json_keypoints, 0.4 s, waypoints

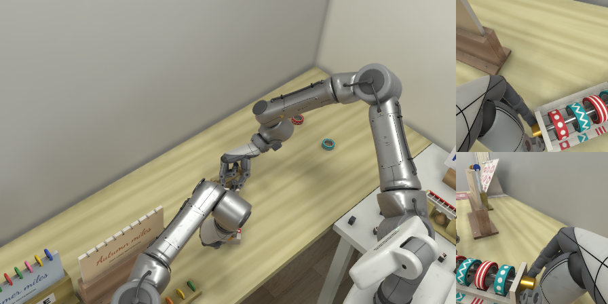R 596 -251 53, -22 54 -81, 87 49 9, 8, tips 16 33 134, 17 65 135, 7 49 68, -11 46 60. L 506 -100 55, -21 -53 -82, -72 -48 49, 8, tips 16 -34 134, 17 -68 135, 7 -47 70, -11 -45 62. Base. Camera 68 688 1321, 35 -60 -72, -82 -56 7
{"right": {"points": [622.7, -314.9, 150.9, 584.1, -257.5, 51.8, 608.5, -243.7, 54.3], "thumb": [15.6, 32.7, 133.8], "index": [17.4, 65.4, 135.3], "middle": [6.7, 48.6, 67.5], "ring": [-10.7, 46.2, 60.2]}, "left": {"points": [530.9, -36.0, 153.8, 496.1, -106.5, 62.1, 516.2, -93.0, 48.4], "thumb": [15.8, -33.5, 133.8], "index": [17.1, -67.8, 135.4], "middle": [7.2, -47.4, 70.3], "ring": [-10.7, -44.7, 61.9]}, "base": [0.0, 0.0, 0.000]}

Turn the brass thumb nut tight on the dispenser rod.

{"right": {"points": [622.8, -315.0, 151.1, 587.7, -255.6, 52.4, 605.0, -245.7, 54.2], "thumb": [14.7, 72.8, 114.8], "index": [26.2, 20.5, 107.6], "middle": [6.6, 48.7, 67.4], "ring": [-10.7, 45.4, 60.8]}, "left": {"points": [505.2, -51.7, 164.8, 496.0, -106.2, 57.8, 512.2, -95.5, 52.9], "thumb": [19.8, -69.5, 117.8], "index": [23.6, -29.7, 116.3], "middle": [7.2, -48.4, 67.4], "ring": [-10.7, -47.0, 60.1]}}
